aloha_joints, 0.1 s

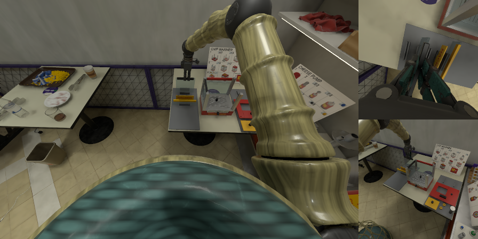R joints 114 -3 18 61 -19 -55 -67, 956 -50 181, 1 0 -100, -100 3 -1, 11. Torso joints 679. Base. Camera 125 0 767, 58 1 -81, 1 -100 0
[1.990, -0.046, 0.314, 1.060, -0.331, -0.958, -1.177, 0.09, 0.679, 0.000, 0.000, 0.000]

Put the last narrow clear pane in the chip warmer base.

[2.044, -0.040, 0.325, 1.063, -0.322, -1.012, -1.182, 0.00, 0.679, 0.000, 0.000, 0.000]
